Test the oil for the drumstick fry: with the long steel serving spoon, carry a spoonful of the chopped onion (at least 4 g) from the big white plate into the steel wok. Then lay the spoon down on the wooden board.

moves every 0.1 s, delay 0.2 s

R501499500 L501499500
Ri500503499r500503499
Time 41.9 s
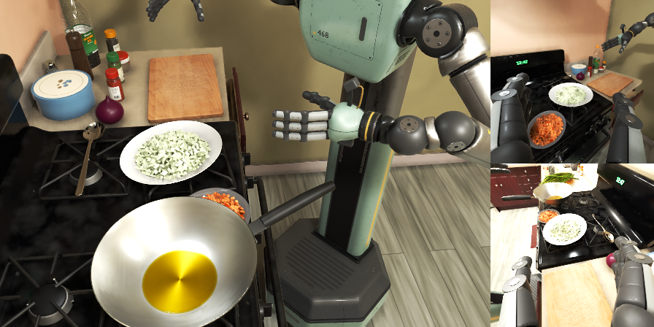C542 R450636564490552415401493508126t500425645i523574647m500574647r477574647e529615658 L528637443413507549550511586126t500576645i523426647m500426647r477426647e654667429

Ri500511495r500511495
Ri500517491r500517491 L502500501
Ri500519489r500519489
Ri500514491r500514491
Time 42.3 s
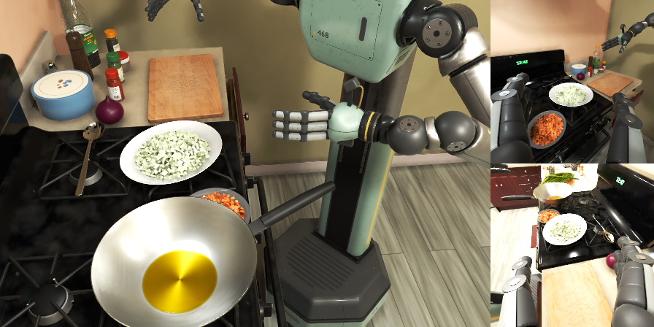C542 R450636564490552415401493508126t500425645i523579644m500574647r477579644e528615658 L528637442413507549550510586126t500576645i523426647m500426647r477426647e654667429

Ri500512491r500512491
Ri500509493r500509493
hold
Ri500504497r500504497
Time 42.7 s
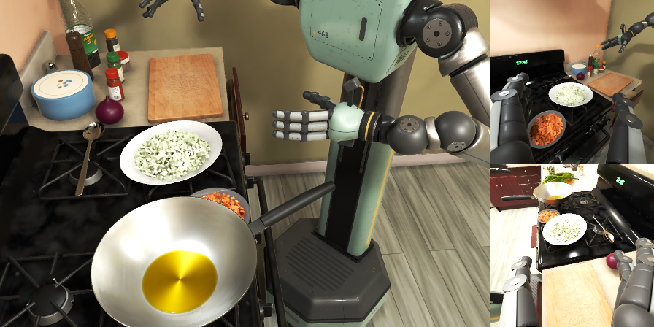C542 R450636564490552415401493508126t500424645i523597633m500574647r477597633e528615658 L528637443413507549550511586126t500576645i523426647m500426647r477426647e654667429

R500500499t500504500m500496500
R498500496502500501500t500507500m500493500 L503499500
R494501490504500501500t500510500m500490500 L505498499
R490502482507501501500t500511500m500490500 L506498498
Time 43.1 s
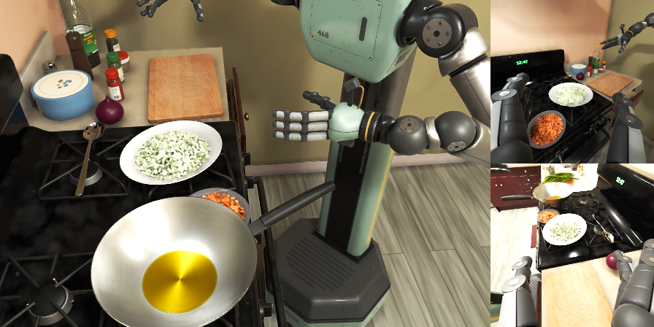C542 R449636564489552415401493508126t500426645i523603629m500571647r477603629e528615658 L528637443413507549550511586126t500576645i523426647m500426647r477426647e654667429

R485504475510501502500t500510500m500490500 L508498497
R480505468512501503500t500508500m500489500 L510497497
R478507464513502503500t500506499m500489499 L511497496
R477509462514502503500t500506499m500489499 L512497496
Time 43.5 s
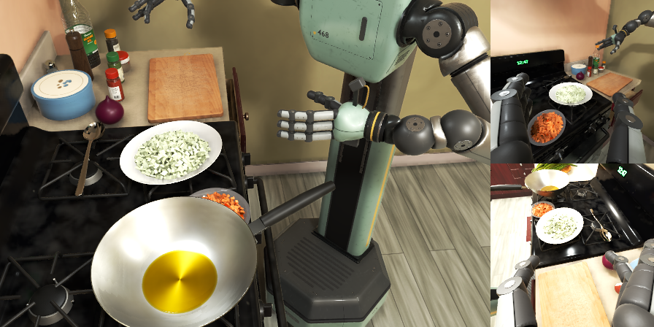C542 R444638555487562422401490508103t500438646i523603629m500559647r477603629e517610656 L531636442413507549550511586126t500576645i523426647m500426647r477426647e656666430

R476511461515502503500t500506500m500489499 L514496495
R475512461515501503500t500507500m500489495e426504459 L516496495
R476514462515501503500t500508500m500489490e427515450 L516496495
R476517462514501503500t500509499m500489486 L516495495
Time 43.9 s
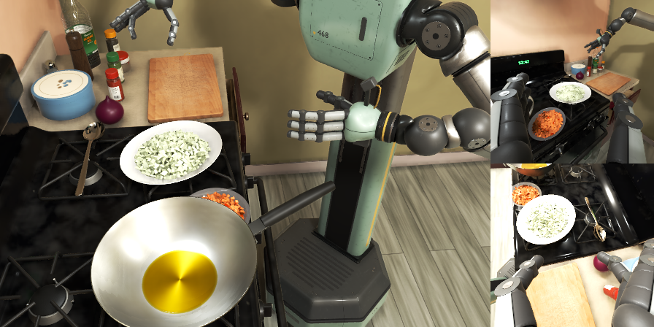C542 R433643538483576437402484507084t500444645i523603629m500546646r477603629e491605646 L536635439413507549549510586126t500576645i523426647m500426647r477426647e660665432

R483515470511501502500t500509497m500490489 L513496496
R492509482507501501500t500509493m500490493e473512467 L509497498
R498503494t500509491m500490498e491497487 L506498500e501497500
R499501498502500501500t500510488m500490499e496492494 L505498502e501500500
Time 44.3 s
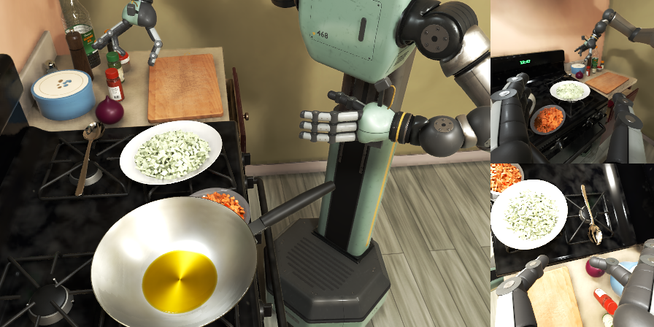C542 R424650524481585452402481505060t500454644i523603629m500531632r477603629e463613624 L541634437413507549549510586126t500576645i523426647m500426647r477426647e665664434

R498501498502500501500t500510489m500495500e496494493 L504499502
R496502495503500501500t500510492m500495499 L503499500
R495503493t500508496m500496500 L502499498
R497504494502500500500t500507499 L503499498
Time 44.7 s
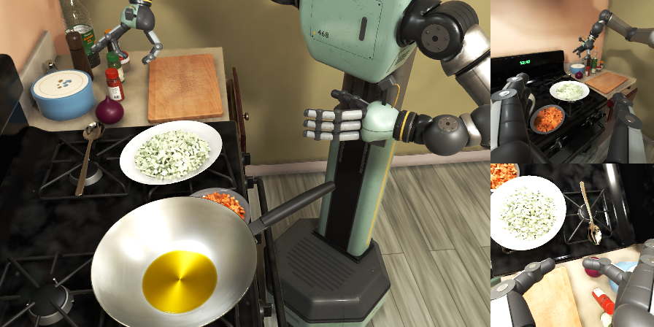C542 R423650522479587455402479505038t500467631i523603629m500522631r477603629e461612620 L543633438413507549550511586126t500576645i523426647m500426647r477426647e665664435

R498503496502500500500t500506500 L504499500
R498502497502501500500t500506501 L504499501
R498502496502501501500e495496490 L504498501
R498502495502500501500t500504500e495495490 L504499500
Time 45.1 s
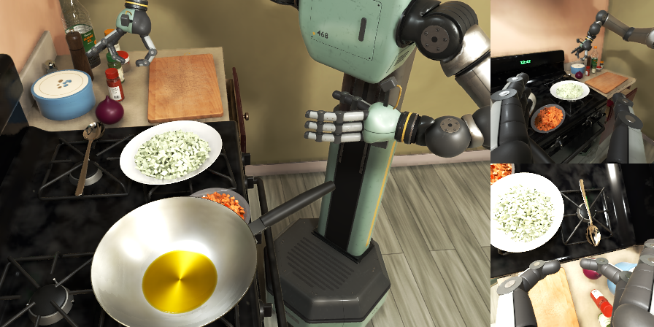C542 R421652520479588458402479504026t500475628i523603629m500518631r477603629e458611616 L544633437413507549550510586126t500576645i523426647m500426647r477426647e666664435

R498502495502500500500t500499500m500499500e496494493 L503499499
R498503495502500500500t500502499i500498502m500495498r500498502 L503499499
R496505492503500500500t500501500i500499500m500500499r500499500 L504499499
R489516481507500501500t500502499m500499499e486490469 L509498498
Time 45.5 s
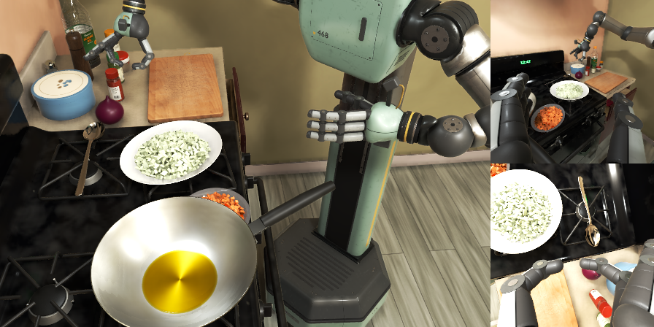C542 R420654517479589461402478504023t500477629i523603629m500518631r477603629e456609613 L544633436413507549550510586126t500576645i523426647m500426647r477426647e666663435

R481526468512500501500t500502500i500501499m500502501r500501499e480479447 L514496496
R476532460515500502500i500504496r500504496e481471433 L516496494
R475534459515501502500i500504496r500504496e487470426 L516496493
R475535462514501502500i500504497r500504497e492482422 L516496494
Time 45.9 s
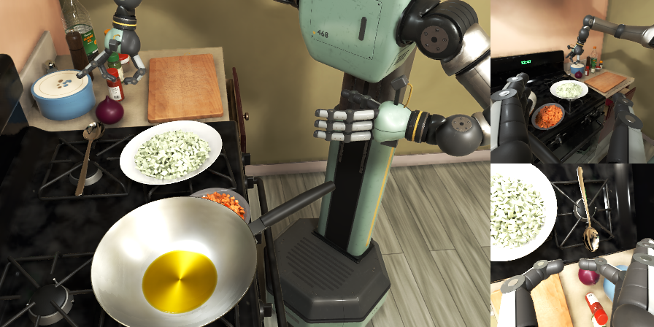C542 R413662507478594473403478501020t500479629i523599632m500517630r477599632e451604600 L549632435413507549549511586126t500576645i523426647m500426647r477426647e668663437

R475536463514501502500i500503498m500501500r500503498e497496417 L515495497
R478537466513500502500i500503497r500503497e502510418 L512496499
R480535469512500501500i500501499r500501499e509520421 L509497499
R483532473510500500500i500501499r500501499 L508497499
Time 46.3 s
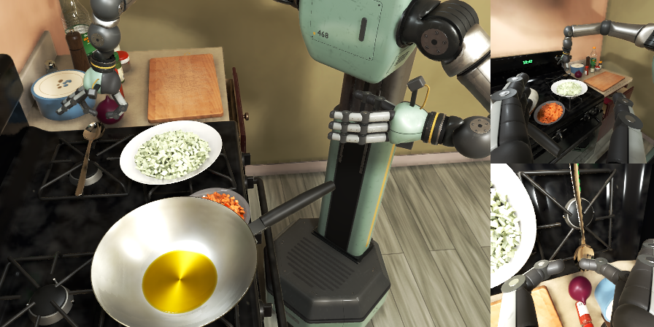C542 R402678491476597494403476497020t500480629i523602629m500518630r477602629e447596566 L555630432413507549549510586126t500576645i523426647m500426647r477426647e671663439

R486528477509500501500 L508498499
R489521482507501501500 L507498499
R493514488505500501500 L505498500
R496507493
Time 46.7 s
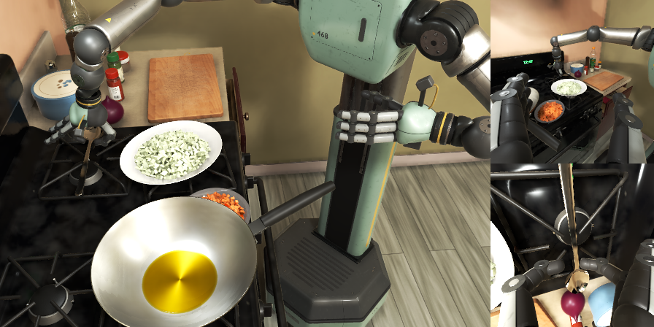C542 R395691479476597509403476493021t500480629i523601630m500518630r477601630e453605535 L558630431413507549549510586126t500576645i523426647m500426647r477426647e672663440

hold
hold
L500499503
hold
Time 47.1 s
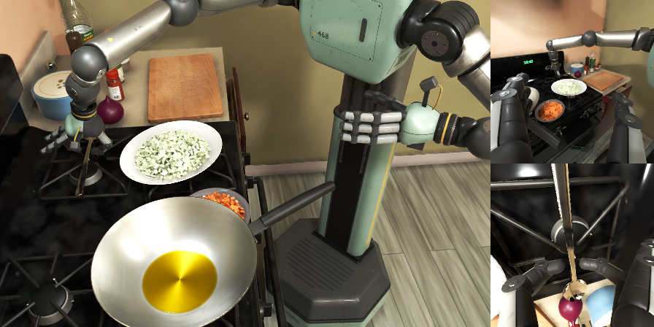C542 R393694476475596512403476492021t500480629i523601630m500518630r477601630e460612521 L559630431413507549550510586126t500576645i523426647m500426647r477426647e672663440

hold
hold
R504500503 L501498502
R504499504 L501498503
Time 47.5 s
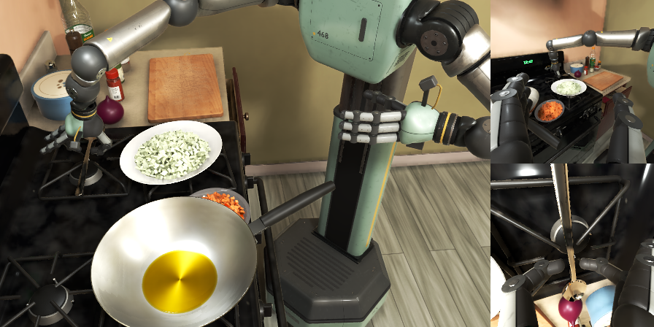C542 R393694476475596512403476492021t500480629i523601630m500518630r477601630e460612521 L559630431413507549550510586126t500576645i523426647m500426647r477426647e672663440

hold
R501499504
hold
hold
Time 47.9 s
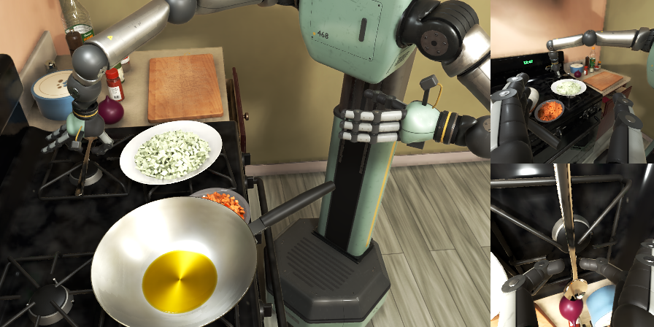C542 R394694477475596512403476492021t500480629i523601630m500518630r477601630e459611523 L559629431413507549550510586126t500576645i523426647m500426647r477426647e672663441

R501502502
R500507504
R499509504
R498509504
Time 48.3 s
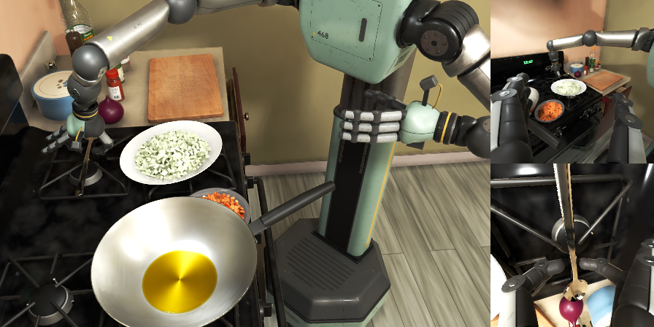C542 R394695477475596512403476492021t500480629i523601630m500518630r477601630e459611523 L559629431413507549550510586126t500576645i523426647m500426647r477426647e672663441

R499507503
R499506503
R500504503
hold
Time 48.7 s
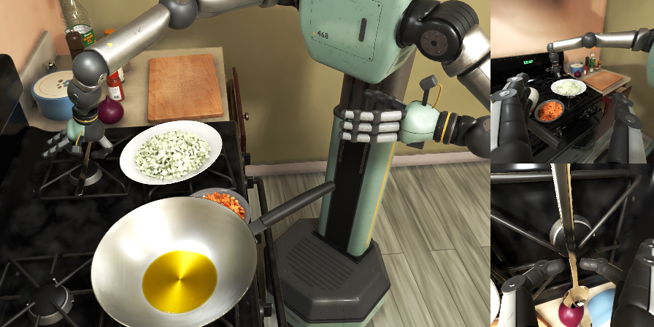C542 R392699477475596512403476492021t500480629i523601630m500518630r477601630e460614522 L559629431413507549550510586126t500576645i523426647m500426647r477426647e672663441

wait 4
R501499503
hold
hold
R502499503
R502500503
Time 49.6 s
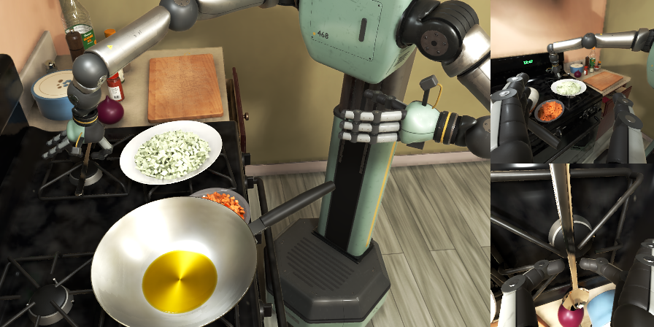C542 R392700477475596512403476492021t500480629i523601630m500518630r477601630e460615521 L559629431413507549550510586126t500576645i523426647m500426647r477426647e672663441

R502500503
hold
hold
Rt500502500i500501499m500498500r500501499
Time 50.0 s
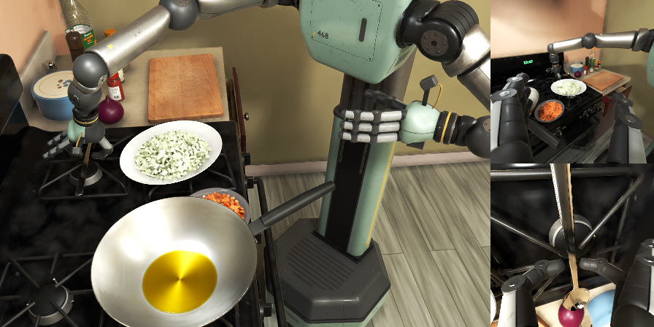C542 R392700478475596512403476492021t500480629i523601630m500518630r477601630e460615522 L559629431413507549550510586126t500576645i523426647m500426647r477426647e672663441

Rt500505500m500495500
hold
Rt500504500m500495500
Rt500503500m500495500
Rt500503500m500495500
Rt500504500m500495500
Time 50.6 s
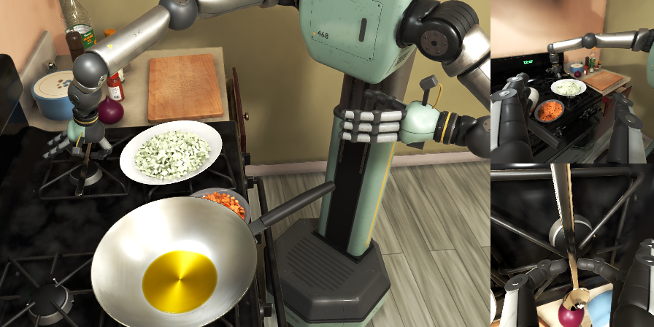C542 R392700478475596512403476492012t500484629i523601631m500514630r477601631e460615522 L559629431413507549550510586126t500576645i523426647m500426647r477426647e672663441

Rt500504500m500501500
Rt500499500m500499500
Rt500502498i500501499m500494497r500501499
Rt500502498i500499500r500499500
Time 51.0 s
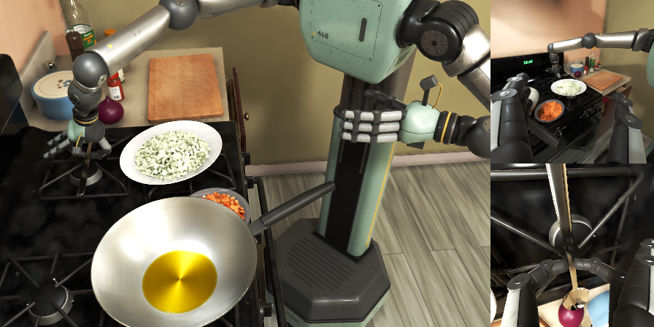C542 R392700478475596512403476492005t500487629i523601631m500510631r477601631e460615522 L559629431413507549550510586126t500576645i523426647m500426647r477426647e672663441

Ri500499501r500499501
Rt500503499i500499501m500496499r500499501
Rt500503499i500499500m500496499r500499500
Rt500504498i500499501r500499501
